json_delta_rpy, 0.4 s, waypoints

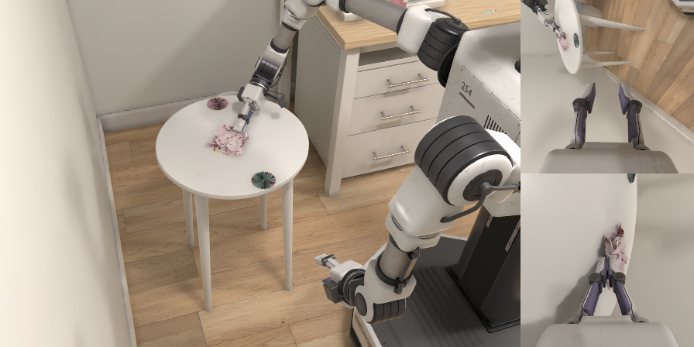R 502 -525 637, 61 64 -47, 33 33 88, 2. L 484 91 736, 7 -78 -62, -14 61 -78, 40. Camera 813 688 1662, -21 -69 -70, -96 29 0

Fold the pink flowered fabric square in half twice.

{"right": {"position": {"x": -2.8, "y": -1.6, "z": 4.0}, "rotation": {"roll": -0.5, "pitch": 0.1, "yaw": 0.0}, "grip": 0.16}, "left": {"position": {"x": 0.3, "y": -0.1, "z": -0.2}, "grip": 0.42}}
